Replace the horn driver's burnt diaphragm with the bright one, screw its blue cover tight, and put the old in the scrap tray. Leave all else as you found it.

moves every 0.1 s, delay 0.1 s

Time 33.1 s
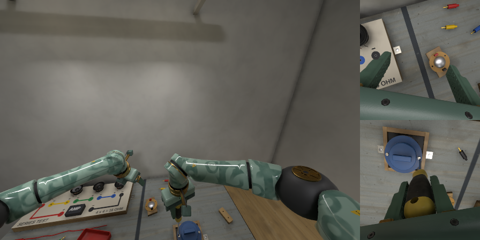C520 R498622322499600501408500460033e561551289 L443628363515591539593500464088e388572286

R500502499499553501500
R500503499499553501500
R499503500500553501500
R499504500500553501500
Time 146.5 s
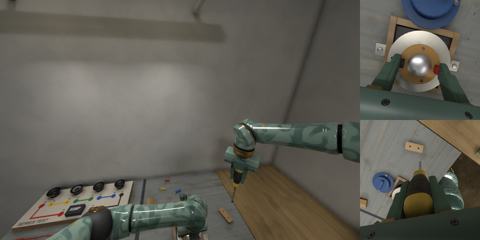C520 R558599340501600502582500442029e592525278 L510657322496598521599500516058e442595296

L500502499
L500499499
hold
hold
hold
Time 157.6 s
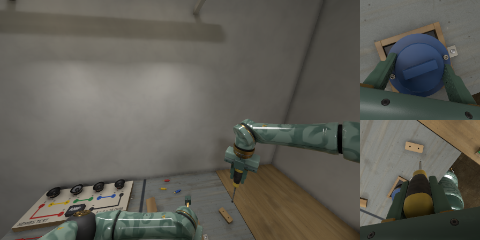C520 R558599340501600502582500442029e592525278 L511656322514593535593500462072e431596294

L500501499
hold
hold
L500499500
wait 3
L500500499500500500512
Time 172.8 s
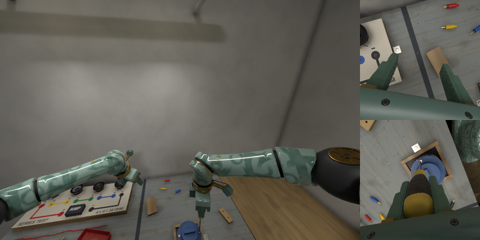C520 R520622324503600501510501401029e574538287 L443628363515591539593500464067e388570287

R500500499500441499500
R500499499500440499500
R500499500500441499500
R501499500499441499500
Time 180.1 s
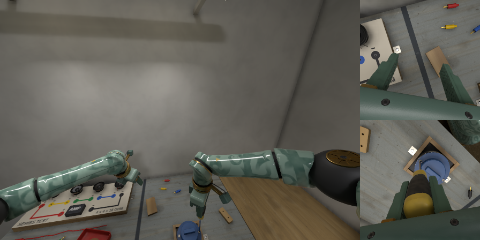C520 R520623324503600499443500417029e574540288 L443628363515591539593500464067e388570287

R500502501502561501500
R500502500502561500500
R501502501501560501500
R501502501501560501500
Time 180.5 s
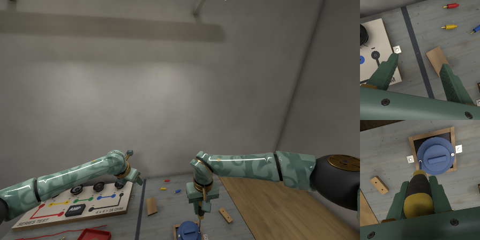C520 R520623324501600498400501503029e577544287 L443628363515591539593500464067e388570287

R501502500501561500500
R501502500501560500500
R501502500501560500500
R501502500501560500500
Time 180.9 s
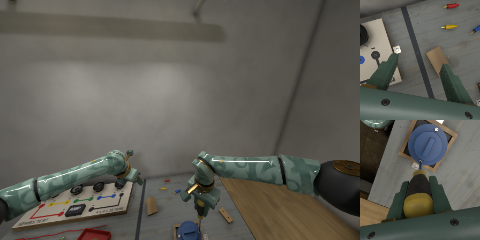C520 R521623324498600499439500579029e579547287 L443628363515591539593500464067e388570287

R501503500501561500500
R501503500501560500500
R501502500501556500500
R501502500500536501500
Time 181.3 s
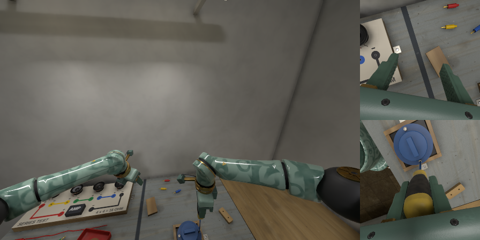C520 R520623324498600501523499597029e581551286 L443628363515591539593500464067e388570287

R501502500500513500500
hold
hold
R501500500
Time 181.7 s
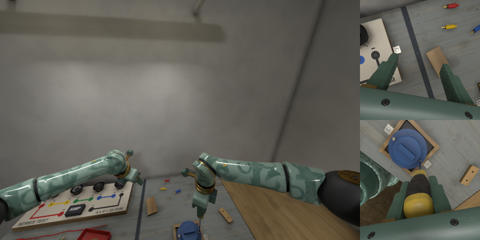C520 R520623324498600502543499590029e581551286 L443628363515591539593500464067e388570287

R501498500500497500500
R501498500500476500500
R500498500500453499500
R500499500501443498500
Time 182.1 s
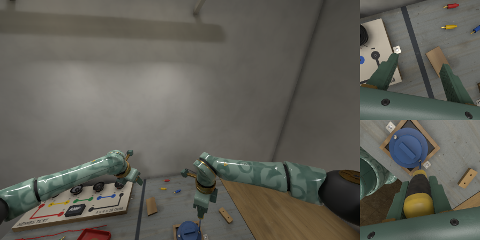C520 R521622324497600501519500598029e581549286 L443628363515591539593500464067e388570287

R500499500501441498500
R500499500500442499500
R500499501500441499500
R500499500500441499500
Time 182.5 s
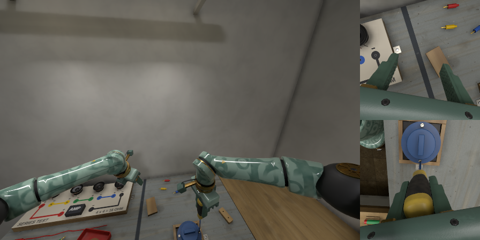C520 R520622325498600499437500577029e578546287 L443628363515591539593500464067e388570287

R500499500501440499500
R500500500501441499500
R500500500500442499500
R500500500500442499500
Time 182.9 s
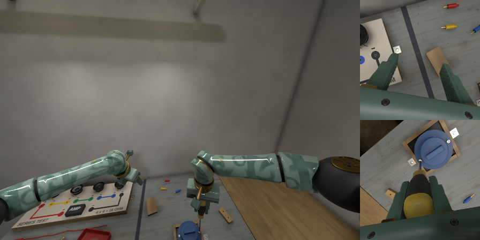C520 R520622325500600498400500510029e577543287 L443628363515591539593500464067e388570287

R500500500500440499500
R500499499501440499500
R500499500500441499500
R500500500500442499500
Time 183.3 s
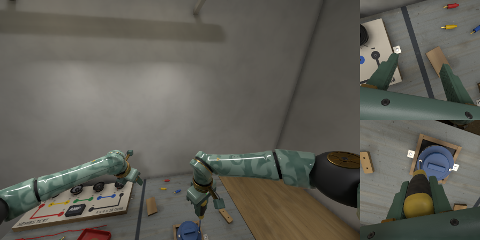C520 R520622324503600499439501421029e574540288 L443628363515591539593500464067e388570287

R500500500500442500500
R500499500500441500500
R500499500500441499500
R500500499500441499500
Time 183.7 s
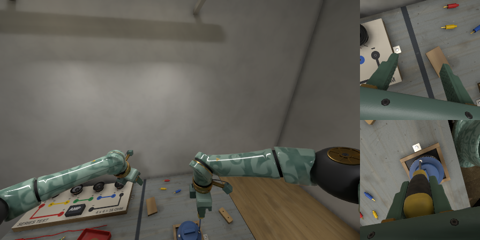C520 R520622324503600501522501402029e574537287 L443628363515591539593500464067e387570287

R500500499500442499500
R500499500500441500500
R501499500499440500500
R501501500500441499500
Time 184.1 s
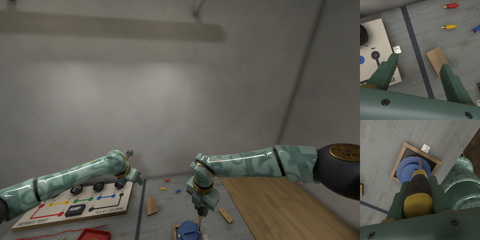C520 R520622324502600503584500446029e574536287 L443628363515591539593500464067e388570287

R500502499500449499500
R500503500500490500500
R500503500500534500500
R500503500501556500500
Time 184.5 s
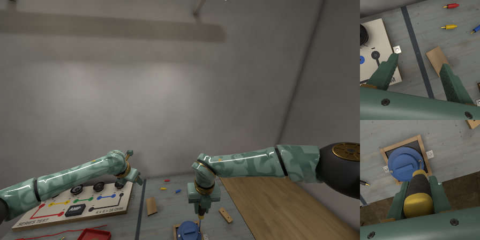C520 R521623324500600503600500493029e574536287 L443628363515591539593500464067e388570287

R500503500501560500500
R500502500501561501500
R500502500501561501500
R500502501501560501500
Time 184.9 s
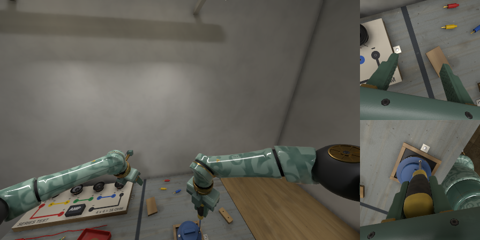C520 R520623324502600502567500426029e574537287 L443628363515591539593500464067e388570287

R500502501501560501500
R500502500501560501500
R500502500501560501500
R500502501501560501500
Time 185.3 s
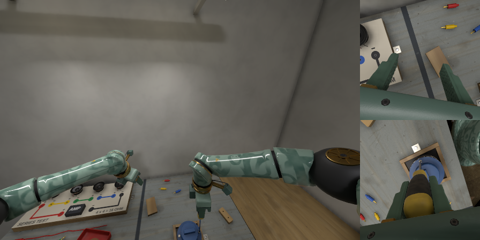C520 R520623324503600500473500404029e574540288 L443628363515591539593500464067e388570287

R500502501501560501500
R500502501501561501500
R500502501501560501500
R501502500501560501500
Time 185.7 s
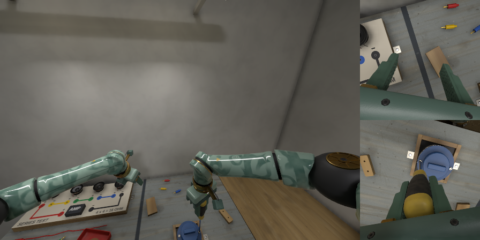C520 R520623325502600498413500450029e575542288 L443628363515591539593500464067e388570287

R501502500501561501500
R500502500501560500500
R500502500501560500500
R501502500501560500500
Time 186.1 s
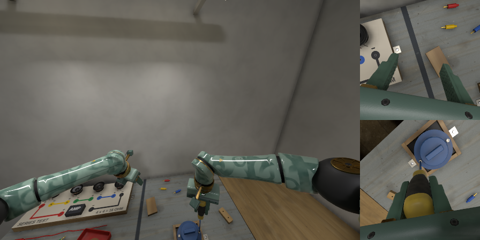C520 R520623325499600498407500536029e577544287 L443628363515591539593500464067e388570287

R501502500501560501500
R501502500501560501500
R501502500501560500500
R500502500500561500500
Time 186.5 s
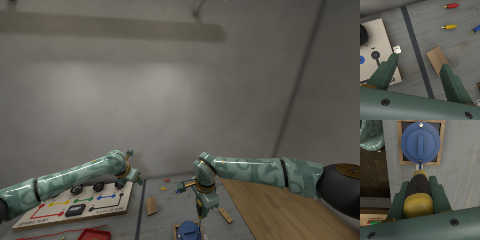C520 R521623324497600500469499595029e580548287 L443628363515591539593500464067e388570287

R501502500500556501500
R501502500500536501500
R501502500500513500500
hold
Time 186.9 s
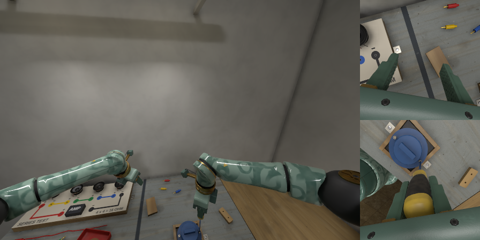C520 R521623324497600501541500591029e581551286 L443628363515591539593500464067e388570287

hold
R500500500
R501498500500497500500
R501498500500476500500
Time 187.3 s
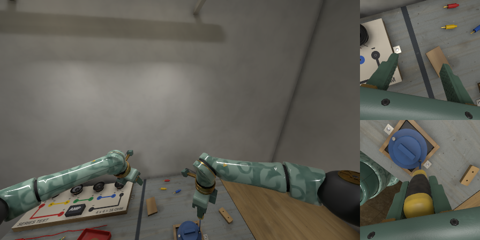C520 R521623324498600501543500590029e581551286 L443628363515591539593500464067e388570287

R500498500500454499500
R500499500501443498500
R500499500501441499500
R500500500500442499500
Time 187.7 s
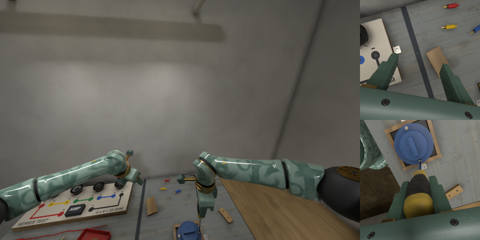C520 R521622325498600500486500599029e580548286 L443628363515591539593500464067e388570287

R500499500500441499500
R500499500501440499500
R500499500501441499500
R500499500500440499500
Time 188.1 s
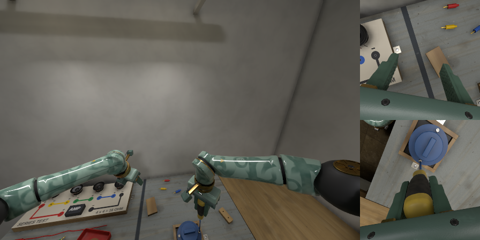C520 R521622324499600498409500542029e577544287 L443628363515591539593500464067e388570287

R500500500500441499500
R500500500500441499500
R500499500500442499500
R500499500501441499500
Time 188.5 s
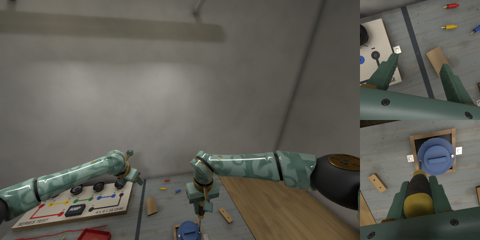C520 R520623325501600498406500466029e575542287 L443628363515591539593500464067e388570287

R500499499500440499500
R500500500500440499500
R500500499500442500500
R500500500500441500500
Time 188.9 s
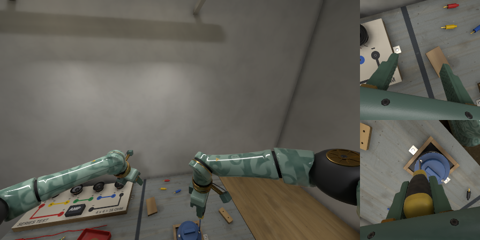C520 R520623324503600500467501406029e574539288 L443628363515591539593500464067e388570287

R500499500500441499500
R500499500500441499500
R500499499500442499500
R500500499500441500500
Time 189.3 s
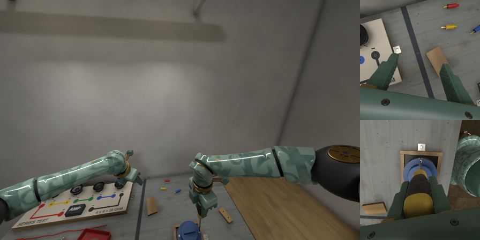C520 R520622324503600502552500415029e574537287 L443628363515591539593500464067e388570287

R501500500499441500500
R501501500499441499500
R500502500500445499500
R500503500500465499500
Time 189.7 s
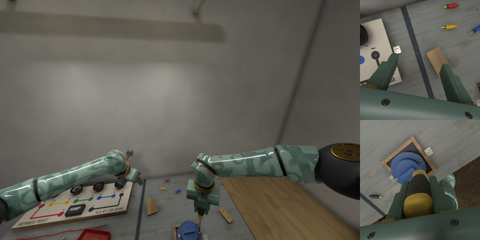C520 R521623324500600503599500487029e574536287 L443628363515591539593500464067e388570287

R500504500501488500500
hold
hold
hold
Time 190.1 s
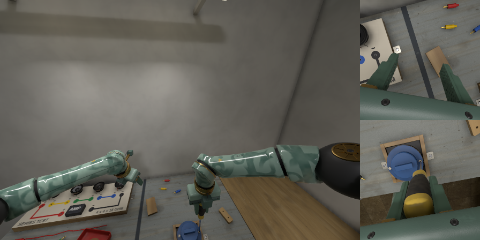C520 R520623324499600503598500518029e575536287 L443628363515591539593500464067e388570287

R500504500500521500500
R500504500500540500500
R500504500501548501500
R500504500501548501500
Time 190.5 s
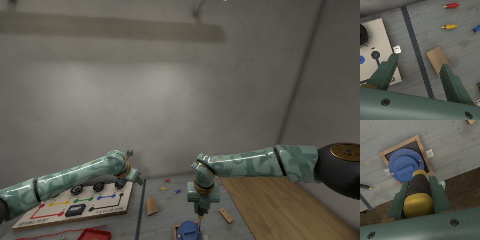C520 R520623324501600503598500481029e574536287 L443628363515591539593500464067e388570287

R500504500501548501500
R500504500501548501500
R500504500501549501500
R500504501501549501500
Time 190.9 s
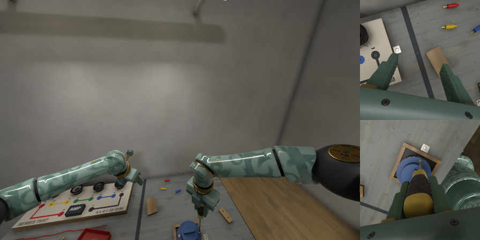C520 R520623324502600502569500428029e574537287 L443628363515591539593500464067e388570287

R500504501500549501500
R500503501501549501500
R500503500501548501500
R500504500501548501500
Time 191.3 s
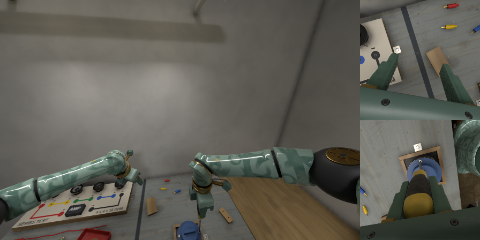C520 R520623324503600500505500400029e573539288 L443628363515591539593500464067e388570287

R500504501501549501500
R500504501501549501500
R500504501501549501500
R500504501501548501500
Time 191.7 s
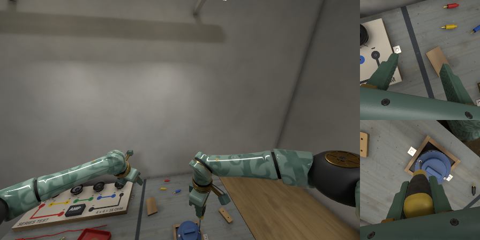C520 R520623325503600498439500420029e574541288 L443628363515591539593500464067e388570287

R501504501501537501500
R501504501501526501500
R500500500500500500500
hold
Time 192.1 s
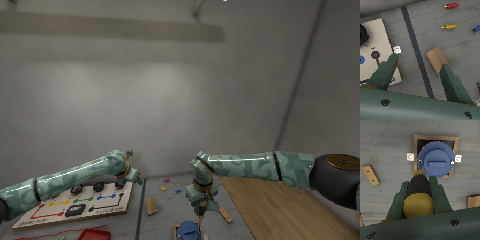C520 R520623325501600497408500461029e575542288 L443628363515591539593500464067e388570287

hold
hold
hold
R500496500
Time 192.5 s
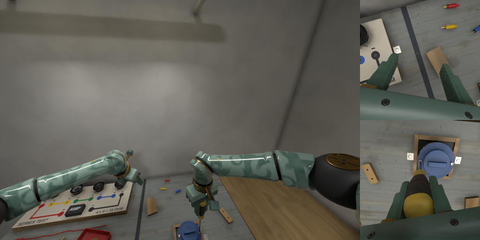C520 R520623325502600497411500455029e575542288 L443628363515591539593500464067e388570287

R500493500
R500490500
R500489499500498500500
R500491499500493500500
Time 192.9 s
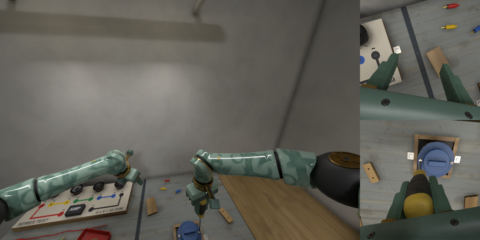C520 R520620325502600498411500454029e575540287 L443628363515591539593500464067e388570287

R499493499500486500500
R499491499500475501500
R498488499500464501500
R494487499500454501500
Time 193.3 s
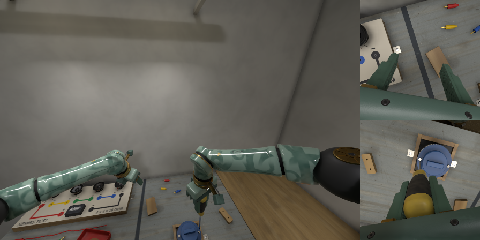C520 R520616324501600498428500430029e575536287 L443628363515591539593500464067e388570287

R489487498500448501500
R482490496500445501500
R476493494500443501500
R470496494501444500500
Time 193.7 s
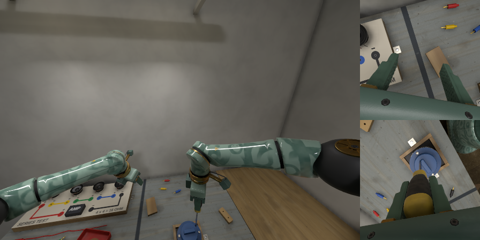C520 R515612324501600499488499401029e572533287 L443628363515591539593500464067e388570287

R468500494501444500500
R473504494501444500500
R480506495500445500500
R488509497500444500500
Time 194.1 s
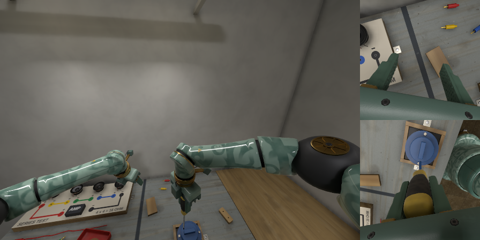C520 R503612321501600501567500425029e563533288 L443628363515591539593500464067e388570287

R494512498501445500500
R497512499501450500500
R499510500501458499500
R500507500501470499500
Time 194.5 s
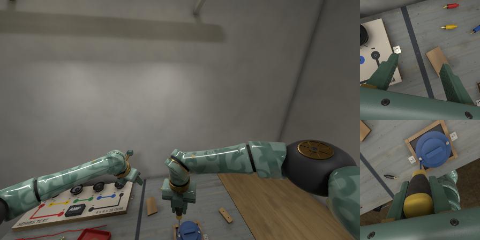C520 R499617320499600502600501505029e559536288 L443628363515591539593500464067e388570287

R500504499501480500500
R500502499500490500500
hold
hold
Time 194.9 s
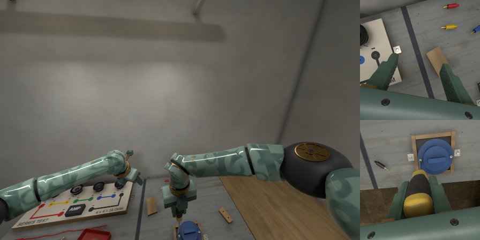C520 R499619320499600502596500530029e559536289 L443628363515591539593500464067e388570287

hold
R500501499501500500500
R500503500
R500505500
R500505499
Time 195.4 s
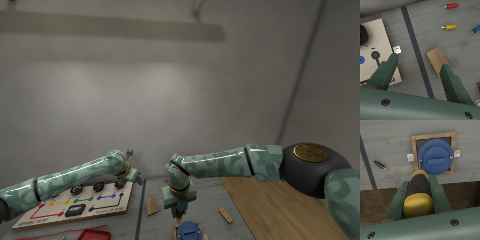C520 R499621321499600503595500530029e558537289 L443628363515591539593500464067e388570287

R500504499
R500504499500504500500
R500502500500525500500
R500503500500547501500
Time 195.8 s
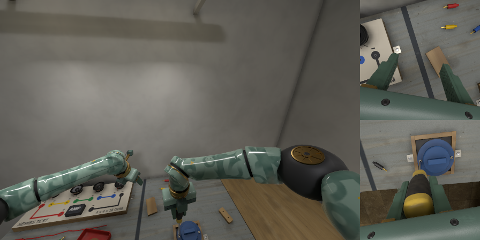C520 R499622320499600503596500528029e558538289 L443628363515591539593500464067e388570287

R500502500500558501500
R499502499501559501500
R499502499501560501500
R500502500501560501500
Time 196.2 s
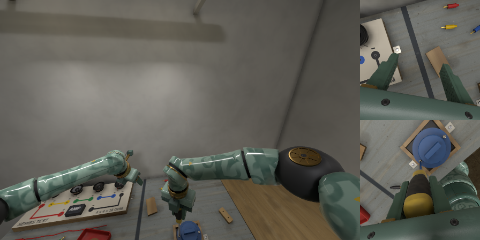C520 R499622320502600503582500442029e557539289 L443628363515591539593500464067e388570287

R500501501500560501500
R500501501500560502500
R500502500501560501500
R500502500501561501500
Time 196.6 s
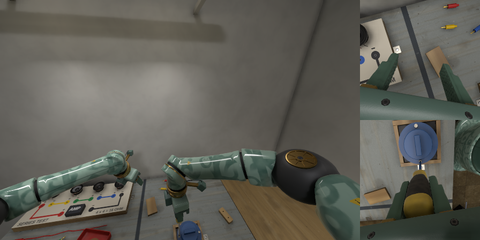C520 R499622321503600500506500400029e556541289 L443628363515591539593500464067e388570287

R500501500501560501500
R500501500501560501500
R500502500501560501500e507511500
R500502500501560501500
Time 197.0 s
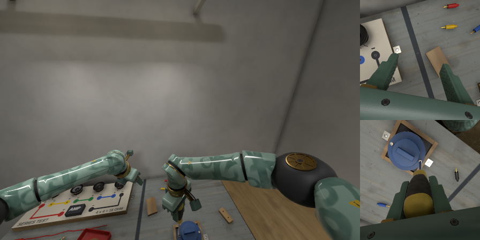C520 R499622321503600498425501434029e557544289 L443628363515591539593500464067e388570287

R501502501501559502500
R501502501500559501500
R500502500500560501500
R500502500501560501500
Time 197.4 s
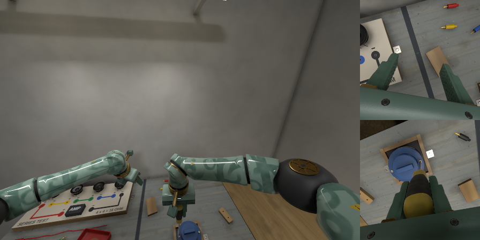C520 R499622321500600497400500506029e559547289 L443628363515591539593500464067e388570287

R500502500501560501500
R501502500501560501500
R501502500501560501500
R501502500500560501500
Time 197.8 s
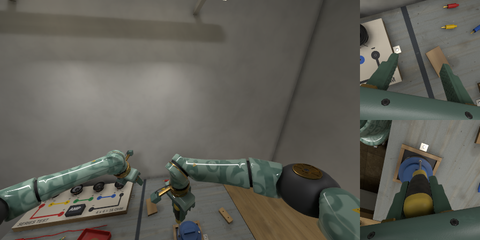C520 R499622321498600499451500587029e563551289 L443628363515591539593500464067e388570287

R500502500500560501500
R500502499500556501500
R500502499500535501500
R501502500500513501500
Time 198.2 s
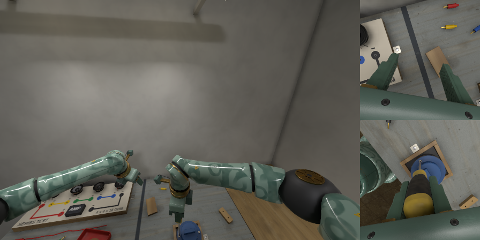C520 R499622321498600501525499597029e563554289 L443628363515591539593500464067e388570287

hold
hold
hold
R500499499
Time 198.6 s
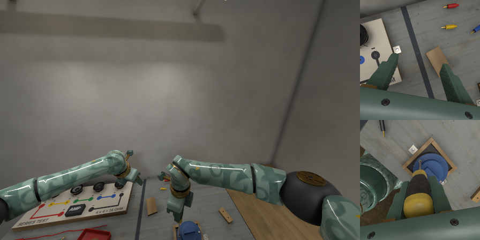C520 R499622321497600501536500593029e564554289 L443628363515591539593500464067e388570287

R500498499500496500500
R500497500500475500500
R500498500500453499500
R500499500500444499500
